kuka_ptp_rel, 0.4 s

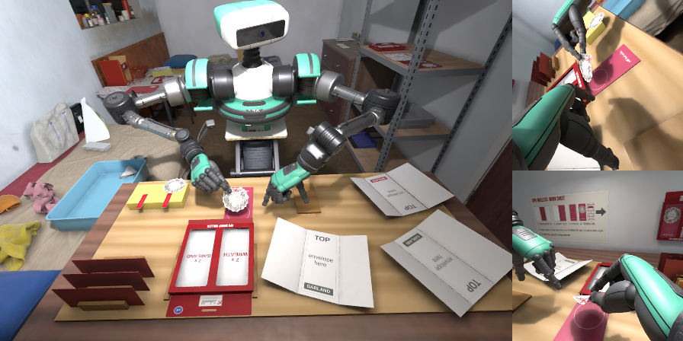R joints 82 74 -87 135 7 -30 117, 504 -82 95, 30 69 -66, 93 -5 38, 0, tips 15 43 124, 17 53 126, 6 45 63, -10 43 56, -22 42 51. L joints 95 44 -79 94 106 -68 -46, 537 82 68, 8 4 -100, 0 100 4, 72, tips 15 12 123, 15 -106 124, 6 -44 74, -10 -40 66, -21 -39 60. Torso joints 172. Base. Camera 1009 18 542, -80 -2 -60, 1 100 -5

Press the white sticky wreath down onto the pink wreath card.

R: PTP_REL {A1 -2.65, A2 -0.59, A3 1.13, A4 -0.75, A5 -5.86, A6 1.42, A7 4.27}
R: SET_thumb({thumb_x -1.5, thumb_y -5.0, thumb_z 2.1})
R: SET_index({index_x -1.6, index_y 5.5, index_z 2.0})
R: SET_middle({middle_x 0.0, middle_y 0.0, middle_z 1.2})
R: SET_ring({ring_x 0.1, ring_y -1.2, ring_z 1.9})
L: GRIP(71.8)
